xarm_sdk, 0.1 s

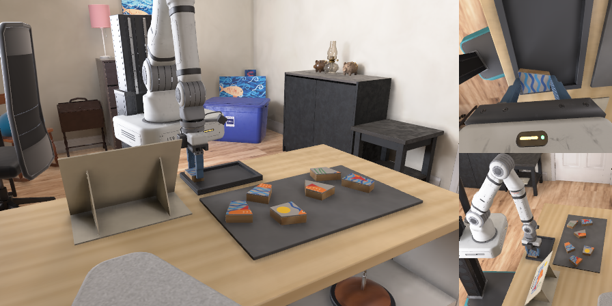R 371 -75 811, 0 0 -100, 97 -24 0, 60. Base. Camera 1161 -562 1179, -75 58 -33, 62 78 -3
arm.set_servo_cartesian([371.2, -75.1, 811.3, 179.9, 0.1, 76.2])
arm.set_gripper_position(465)
base.move(0.0, 0.0, 0.0)

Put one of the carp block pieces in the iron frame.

arm.set_servo_cartesian([371.3, -75.1, 810.1, 179.9, 0.2, 76.2])
arm.set_gripper_position(627)
base.move(0.1, 0.0, 0.0)
